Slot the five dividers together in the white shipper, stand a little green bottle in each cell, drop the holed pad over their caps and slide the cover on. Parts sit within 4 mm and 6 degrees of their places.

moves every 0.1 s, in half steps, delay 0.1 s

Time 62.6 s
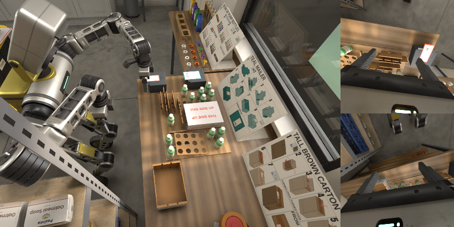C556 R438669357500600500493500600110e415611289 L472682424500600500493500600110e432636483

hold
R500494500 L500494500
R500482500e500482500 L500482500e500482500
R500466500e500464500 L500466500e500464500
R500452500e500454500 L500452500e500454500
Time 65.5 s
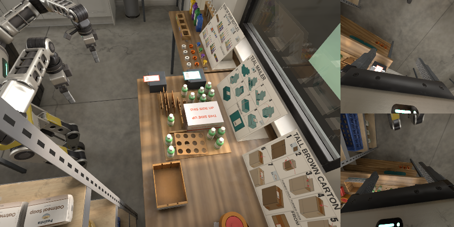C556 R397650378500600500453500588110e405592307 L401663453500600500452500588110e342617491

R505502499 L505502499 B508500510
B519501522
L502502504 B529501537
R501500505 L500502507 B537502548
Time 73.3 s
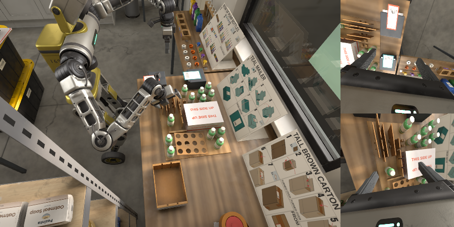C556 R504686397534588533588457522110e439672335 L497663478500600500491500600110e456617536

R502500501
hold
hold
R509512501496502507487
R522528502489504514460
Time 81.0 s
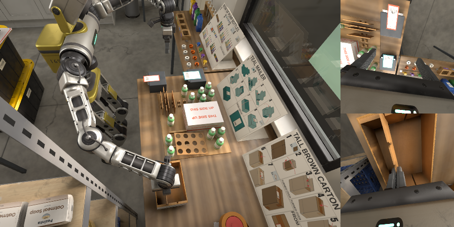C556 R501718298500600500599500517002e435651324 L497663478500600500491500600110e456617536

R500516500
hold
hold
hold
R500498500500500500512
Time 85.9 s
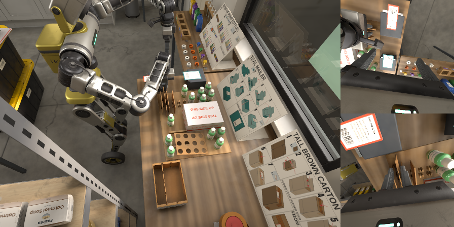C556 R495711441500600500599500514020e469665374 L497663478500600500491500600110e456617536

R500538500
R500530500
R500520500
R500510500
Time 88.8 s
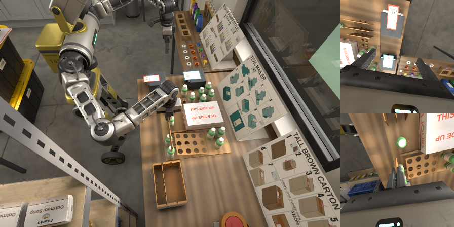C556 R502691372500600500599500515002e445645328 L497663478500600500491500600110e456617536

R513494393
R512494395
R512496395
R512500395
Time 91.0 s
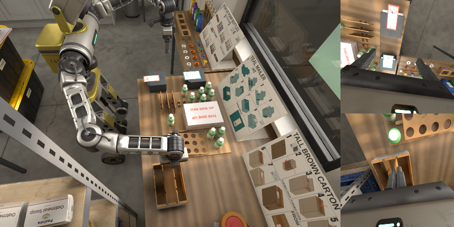C556 R509703322499600505599500517002e437644323 L497663478500600500491500600110e456617536

R499506497498500499500
R500510500496500500500
R501514503494500499500
R500516504494500499500
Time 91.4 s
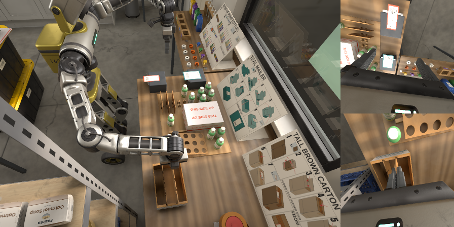C556 R509705322499600503599500517002e437645323 L497663478500600500491500600110e456617536

R499524502
R500532500
R500536500
R499536502
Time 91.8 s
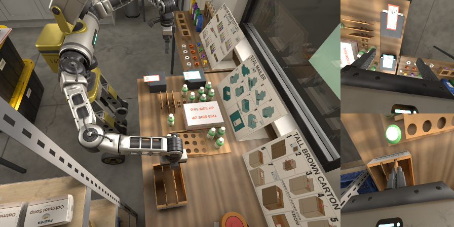C556 R508711322500600501599500517002e437646324 L497663478500600500491500600110e456617536

R499532502
R500530500
R500528500
R500526500
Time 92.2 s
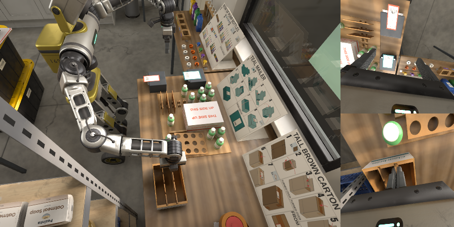C556 R508718323500600501599500517002e438649325 L497663478500600500491500600110e456617536

R500516500
R500504500498500499500
hold
hold
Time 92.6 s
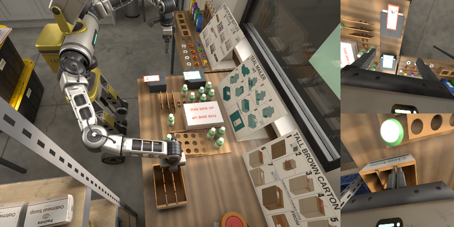C556 R508721323500600500599500517002e438650325 L497663478500600500491500600110e456617536

R500502500500500500512
hold
hold
hold
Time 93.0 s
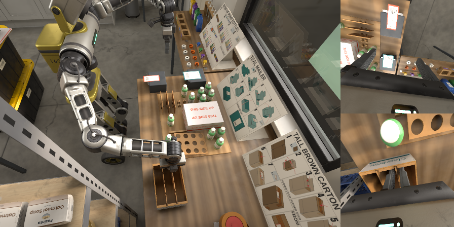C556 R508721323500600500599500517014e438650325 L497663478500600500491500600110e456617536

R500498500
R500492500
R500484500
R501472498
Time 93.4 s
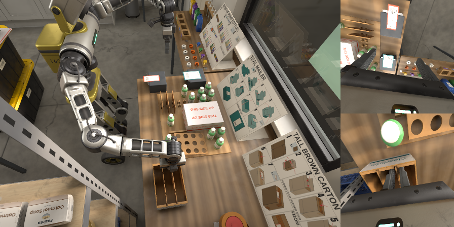C556 R508720323500600500599500517014e438650325 L497663478500600500491500600110e456617536

R500460500
R500454500
R500452507
R495450535
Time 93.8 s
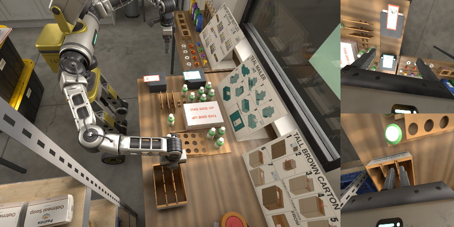C556 R508711323501600500599499517014e437647324 L497663478500600500491500600110e456617536

R490450567
R485468591
R485488603502502501503
R483500609
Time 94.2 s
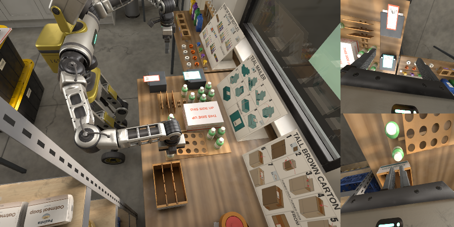C556 R506702338501600500599499517014e435645323 L497663478500600500491500600110e456617536

R483502609
R483504609
R483504609
R483504609
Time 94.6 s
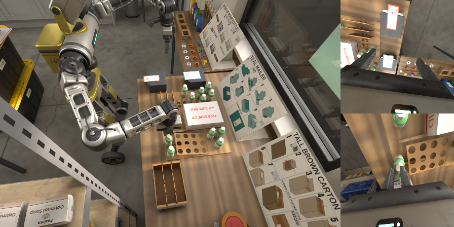C556 R502703362500600500599500516017e439647325 L497663478500600500491500600110e456617536

R484502607
R483502606e547512538
R481504608500502500503e549514543
R483502609
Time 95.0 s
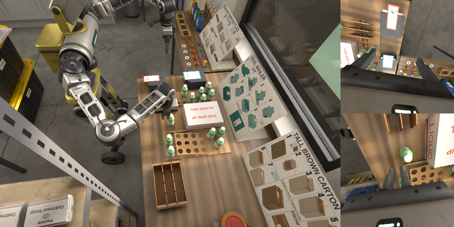C556 R499704386500600500599500516018e448651332 L497663478500600500491500600110e456617536

R483504609
R483504609
R485508603
R486514585
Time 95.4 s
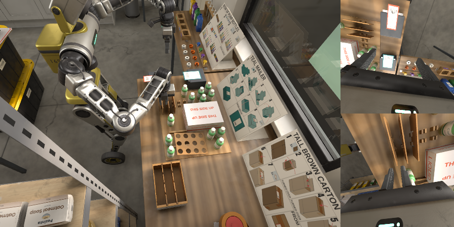C556 R495704410500600500599500515020e459656345 L497663478500600500491500600110e456617536

R489518561
R494516534
R498512511
hold
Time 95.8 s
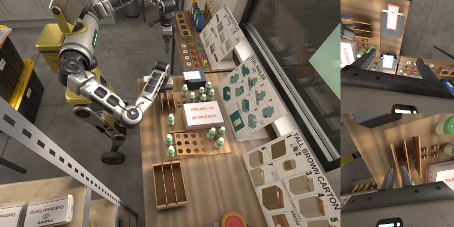C556 R493708421500600500599500515020e464659355 L497663478500600500491500600110e456617536

hold
hold
hold
R497518501
R496538500499498502500
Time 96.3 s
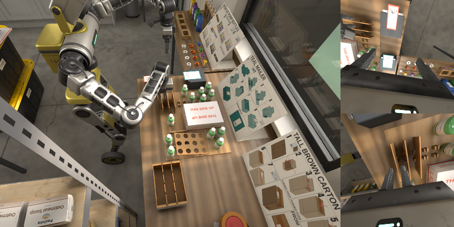C556 R493708421500600500599500515020e464659355 L497663478500600500491500600110e456617536

R498544499
R500540500500500500500
R500530500
R500520500
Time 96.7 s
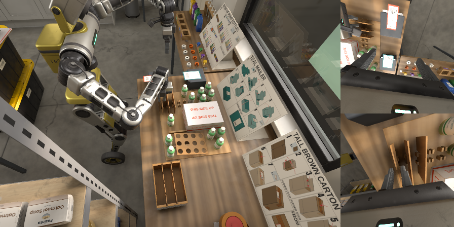C556 R493717421499600500599501516020e463663355 L497663478500600500491500600110e456617536

R500512500
hold
hold
R500500500500500500480
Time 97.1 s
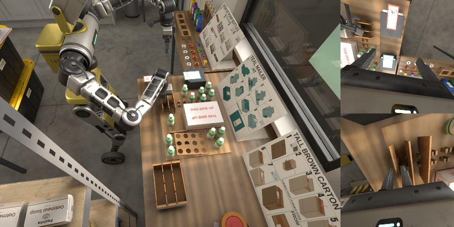C556 R493720421500600500599500516020e462664355 L497663478500600500491500600110e456617536

hold
hold
hold
R500494500
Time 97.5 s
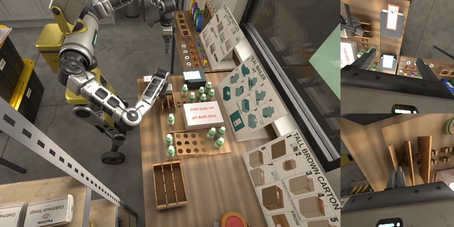C556 R493720421500600500599500516002e462664355 L497663478500600500491500600110e456617536

R500466500
R499434497500502500500
R501412487500516500500
R505408473500532500500
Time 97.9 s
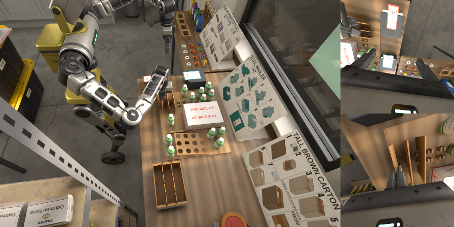C556 R493712421500600500599500515002e463661355 L497663478500600500491500600110e456617536

R507424446499538502500
R511446420499538502500
R511468404500538500500
R512484400500538500500
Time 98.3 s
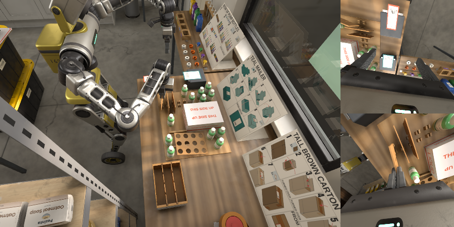C556 R494696409499600500599501489002e461654347 L497663478500600500491500600110e456617536

R513494398500538500500
R514496396499538502500
R512496395499538502500
R512494395498538499500
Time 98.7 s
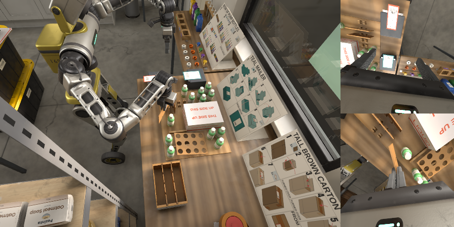C556 R497693387499600500592501461002e450650333 L497663478500600500491500600110e456617536

R514494396498538499500
R513496398500536500500
R511496397500538500500
R512494395498538499500
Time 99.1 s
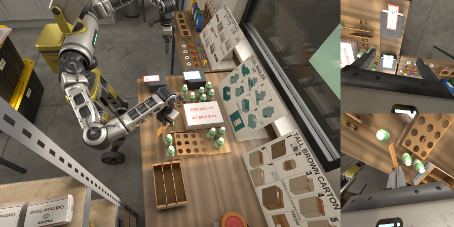C556 R499692364499600501577501436002e440646325 L497663478500600500491500600110e456617536

R512494395498538499500
R513494398500538500500
R513494398500538500500
R513494398497538501500
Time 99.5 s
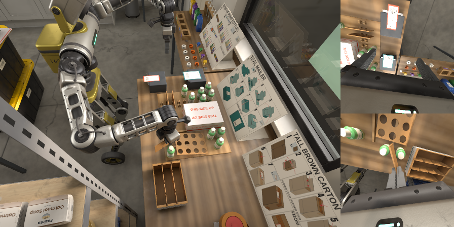C556 R502691341499600501555501417002e433643321 L497663478500600500491500600110e456617536

R513496398498536499500
R513502398498536499500
R512516400498534499500
R512532411498526499500
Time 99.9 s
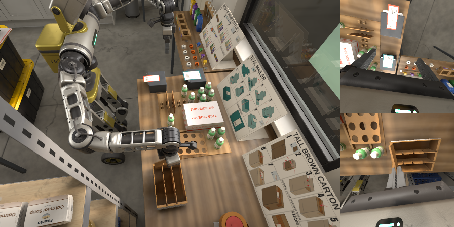C556 R505690318500600501529501404002e433642321 L497663478500600500491500600110e456617536

R508544440497514501500
R503546472
R502534489498500499500
R501516498
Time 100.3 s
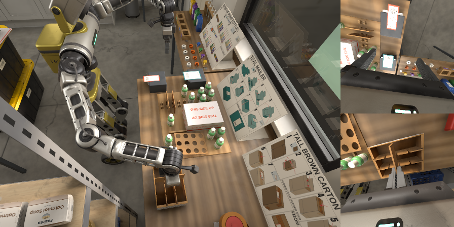C556 R506699305499600500517500401002e437644323 L497663477500600500491500600110e456617536

R502504501500500500500
hold
hold
hold
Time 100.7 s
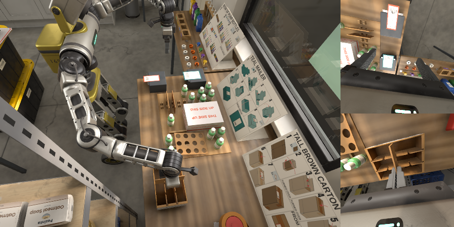C556 R506701304499600500517500401002e437645323 L497663478500600500491500600110e456617536

R500508500499500506500
R502514501499500513500
R502516501
R500516500498500503500
